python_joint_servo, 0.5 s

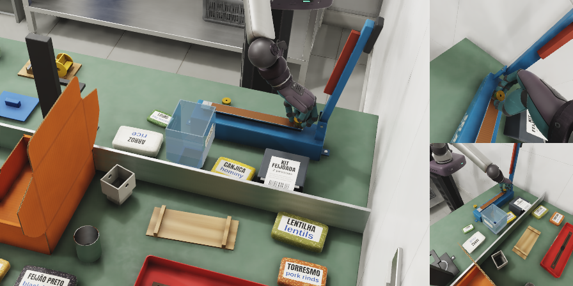R joints 28 58 30 78 19 44 -97, 620 26 923, 1 1 -100, 32 95 2, 19, tips 15 29 124, 24 64 125, 6 64 125, -10 43 56, -22 42 51. Torso joints 742. Base. Camera 1840 -242 2055, -70 2 -71, 0 100 4
arm.servo_j([0.485, 1.007, 0.517, 1.370, 0.328, 0.770, -1.688])
arm.gripper.move(0.019)
arm.move_thumb(0.015, 0.029, 0.124)
arm.move_index(0.024, 0.064, 0.125)
arm.move_middle(0.006, 0.064, 0.125)
arm.move_ring(-0.010, 0.043, 0.056)
arm.move_little(-0.022, 0.042, 0.051)
torso.move(0.742)
base.move(0.000, 0.000, 0.000)

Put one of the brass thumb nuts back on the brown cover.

arm.servo_j([0.444, 0.859, 0.458, 1.653, 0.556, 0.246, -1.343])
arm.gripper.move(0.004)
arm.move_thumb(0.016, 0.047, 0.119)
arm.move_index(0.023, 0.055, 0.123)
arm.move_middle(0.006, 0.056, 0.122)
arm.move_ring(-0.010, 0.044, 0.055)
